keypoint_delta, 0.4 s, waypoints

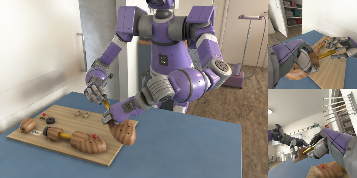R -121 393 755, 54 33 -77, -48 -64 -61, 27, tips 15 26 124, 24 67 125, 6 68 125, -10 40 66. L -73 420 686, -29 74 60, 86 -8 51, 55, tips 14 -11 124, 25 -80 125, 8 -83 125, -10 -43 55. Base. Camera 559, 0 41 91, 100 1 0

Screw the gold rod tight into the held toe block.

R500501500465518484533480515t500499501i500500500m500500500r500500500 L500499500488501492513499507t509444477i496532492m498529491r500500500 B500500500
